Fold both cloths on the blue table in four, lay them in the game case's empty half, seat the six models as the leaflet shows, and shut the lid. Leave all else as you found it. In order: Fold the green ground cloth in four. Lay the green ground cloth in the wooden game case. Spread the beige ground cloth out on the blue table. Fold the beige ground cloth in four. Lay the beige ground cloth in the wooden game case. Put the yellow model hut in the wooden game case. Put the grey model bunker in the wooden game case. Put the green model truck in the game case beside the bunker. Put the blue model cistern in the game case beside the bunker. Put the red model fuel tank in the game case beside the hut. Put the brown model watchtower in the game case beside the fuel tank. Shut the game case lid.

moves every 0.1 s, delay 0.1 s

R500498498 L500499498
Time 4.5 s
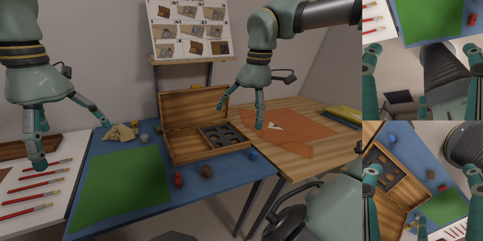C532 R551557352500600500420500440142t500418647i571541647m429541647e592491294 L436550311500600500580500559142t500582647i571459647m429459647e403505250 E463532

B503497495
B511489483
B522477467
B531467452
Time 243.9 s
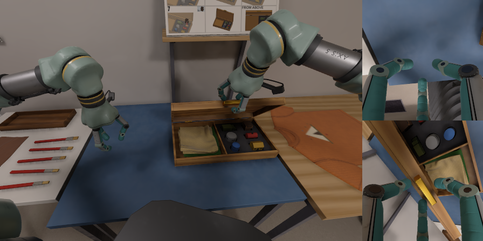C540 R545570355496590543418522447045t500469646i528516647m475514645e602535290 L442590329500600500588500547039t500528646i524486646m476486647e378543302 E515540

R503551468509500501500t500493501i503502500m490505502
R502552475509499502500t500492502m489506503
R502551479508499502500i502501500m486505503
R501542480509500501500t500499500m498501500
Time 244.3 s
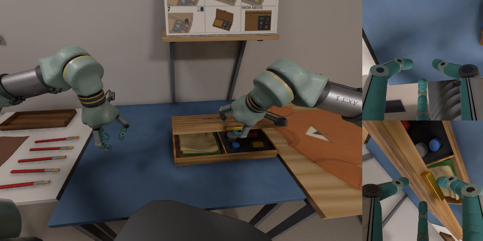C540 R546586344496585552418527450058t500463647i532518647m469518646e612547286 L442590330500600500588500547039t500528646i524486646m476486647e378543303 E515540

R501537481509500501500i500500499
R501533485508500501500
R501531488507500501500
R501528492506500501500i498500500e506517493
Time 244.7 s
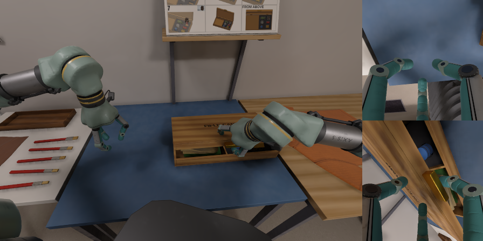C541 R546599338495580560417530452062t500462647i534519647m466520647e616558282 L442590329500600500588500547039t500528646i524486646m476486647e378543302 E515540

R500525494505500501500e503494497
R499520496505499500500e500473502
R500516496i497499500e497456504
R501512497502500500500i496498499e492455506
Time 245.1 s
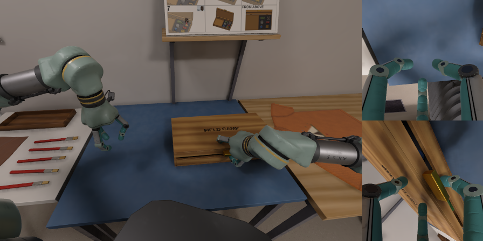C541 R546608337494576565417533455062t500462647i535520647m466520647e617559280 L442590329500600500588500547039t500528646i524486646m476486647e378543302 E515540

R502508498e492461505
R502504498i495498499e494476503
Re498487501
hold
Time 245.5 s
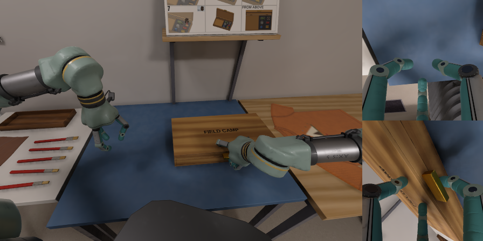C541 R546611336494574567417534455061t500462647i533520646m466519647e615545282 L442590329500600500588500547039t500528646i524486646m476486647e378543302 E515540

Rm502499500
R501499499500500500500
hold
R500499498i497498500
R500499496m502500500e498489501
R501498492m503500500e493479502
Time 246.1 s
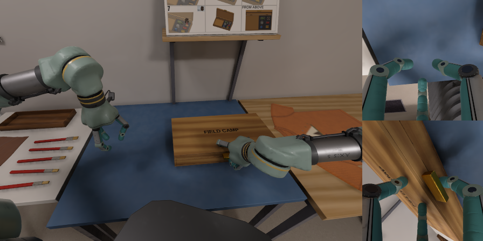C541 R546611336494574567417534455061t500462647i533520647m466519647e615545282 L442590329500600500588500547039t500528646i524486646m476486647e378543302 E515540

R502496485499500500500i497498499e496477499
R503492478498500500500e501480495
R503483475494501500500e502478492
R504475475489503501500i499499500m500501500e503471488
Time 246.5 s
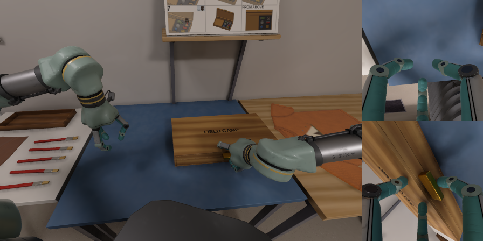C541 R547610332494575566417533455057t500462647i530518646m468519647e614537281 L442590329500600500588500547039t500528646i524486646m476486647e378543302 E515540

R504465478484505501500i502501501m499500500
R503458481480506501500i503501501
R501454484478506501500
R500456486479505502500
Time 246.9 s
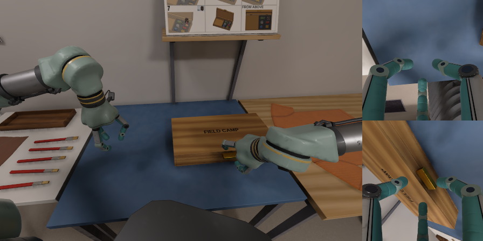C541 R548602326496583555415526454058t500462647i531518647m468519647e614528278 L442590329500600500588500547039t500528646i524486646m476486647e378543302 E515540

R499464488482504502500i501501500
R500474491487503502500
R500484494492502501500
hold
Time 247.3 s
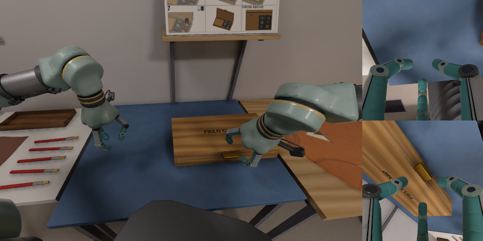C541 R548590322497593537412516455059t500462647i533519647m468519647e613519274 L442590329500600500588500547039t500528646i524486646m476486647e378543302 E515540

hold
hold
hold
hold
hold
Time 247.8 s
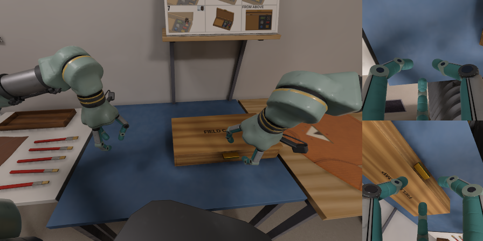C541 R548588321497594534412514455060t500462647i533519647m468519647e613518274 L442590329500600500588500547039t500528646i524486646m476486647e378543302 E515540

R501500499
hold
hold
R501499499
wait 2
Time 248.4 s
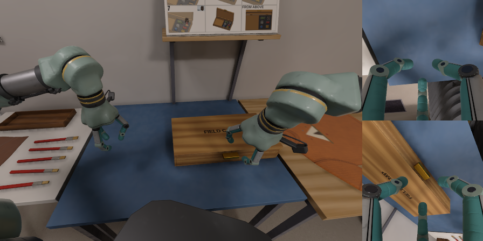C541 R548588321497594534412514455060t500462647i533519647m468519647e613518274 L442590329500600500588500547039t500528646i524486646m476486647e378543302 E515540

hold
hold
hold
hold
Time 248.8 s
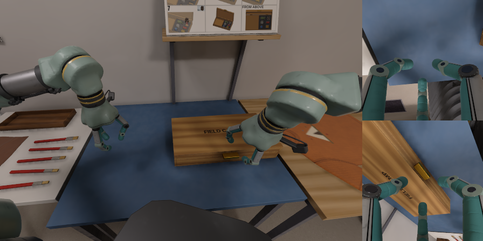C541 R548588321497594534412514455060t500462647i533519647m468519647e613518274 L442590329500600500588500547039t500528646i524486646m476486647e378543302 E515540

R501499499
done
